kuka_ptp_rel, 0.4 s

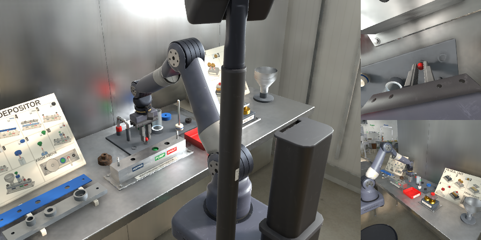R joints 3 39 80 0 61 -2, 543 -26 938, 0 -1 -100, 1 100 -1, 17. Torso joints 497. Base. Camera -495 692 1647, 67 -59 -45, -67 -74 -2

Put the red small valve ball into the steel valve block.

PTP_REL {A1 0.79, A2 -10.14, A3 7.85, A4 0.01, A5 2.29, A6 -0.81}
GRIP(8.9)
